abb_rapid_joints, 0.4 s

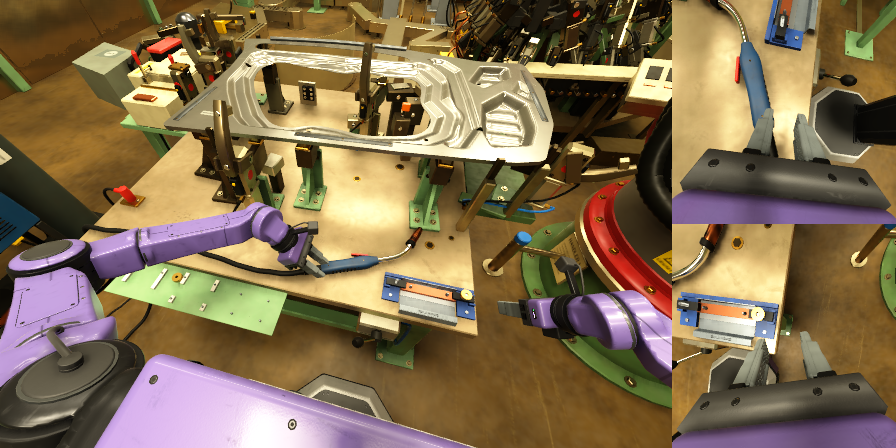R joints 78 96 82 132 54 59 7, 417 -329 123, 38 17 -91, 32 -95 -5, 45. L joints 53 64 102 112 83 59 -70, 431 138 75, 1 -62 -79, -100 -1 0, 31. Torso joints 677. Base. Head 14 53. Camera 122 18 705, 58 15 -80, 24 -97 0
T_ROB_R: MoveAbsJ [77.8,96.3,82.1,132.3,54.1,59.3,7.3], vmax, fine, tool0;
T_ROB_R: g_MoveTo 45.2;
T_ROB_L: MoveAbsJ [53.2,63.9,102.5,112.2,82.6,58.8,-70.3], vmax, fine, tool0;
T_ROB_L: g_MoveTo 30.6;
Set_torso [677.4];
Set_base [0.0,0.0,0.0];
Set_head [13.9,53.0];

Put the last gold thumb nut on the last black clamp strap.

T_ROB_R: MoveAbsJ [79.4,84.8,82.8,129.0,43.2,76.1,27.4], vmax, fine, tool0;
T_ROB_R: g_MoveTo 38.2;
T_ROB_L: MoveAbsJ [50.4,81.6,102.5,111.4,98.8,61.0,-94.8], vmax, fine, tool0;
T_ROB_L: g_MoveTo 34.6;
Set_base [0.0,0.1,0.0];
